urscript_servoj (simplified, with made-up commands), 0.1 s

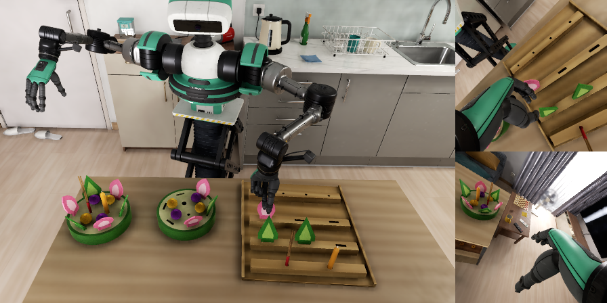R joints 101 107 -71 121 -88 75 -165, 392 -438 1092, 0 0 -100, 100 0 0, 96, tips 15 -12 123, 21 106 124, 4 106 125, -13 107 122, -28 104 102. L joints 95 59 -85 84 94 -99 -142, 529 362 948, 46 11 -88, 86 19 48, 23, tips 15 -28 124, 24 -67 125, 6 -66 126, -10 -40 66, -21 -39 59. Torso joints 244. Base. Camera 1191 392 1630, -78 -19 -60, -26 96 3
right: servoj([1.7689, 1.8680, -1.2363, 2.1103, -1.5401, 1.3051, -2.8742])
right: rq_move(0)
right: set_thumb([0.015, -0.012, 0.123])
right: set_index([0.021, 0.106, 0.124])
right: set_middle([0.004, 0.106, 0.125])
right: set_ring([-0.013, 0.107, 0.122])
right: set_little([-0.028, 0.104, 0.102])
left: servoj([1.6519, 1.0291, -1.4920, 1.4593, 1.6351, -1.7286, -2.4800])
left: rq_move(193)
left: set_thumb([0.015, -0.028, 0.124])
left: set_index([0.024, -0.067, 0.125])
left: set_middle([0.006, -0.066, 0.126])
left: set_ring([-0.010, -0.040, 0.066])
left: set_little([-0.021, -0.039, 0.059])
set_torso([0.244])
set_base([0.000, 0.000, 0.0000])

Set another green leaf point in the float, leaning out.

right: servoj([1.7684, 1.8666, -1.2366, 2.1091, -1.5406, 1.3049, -2.8741])
left: servoj([1.6400, 1.0107, -1.4956, 1.4253, 1.6271, -1.7150, -2.4952])
left: rq_move(218)
left: set_thumb([0.015, -0.033, 0.124])
left: set_index([0.024, -0.061, 0.125])
left: set_middle([0.006, -0.061, 0.126])
left: set_ring([-0.010, -0.040, 0.065])
set_base([0.000, 0.000, -0.0002])
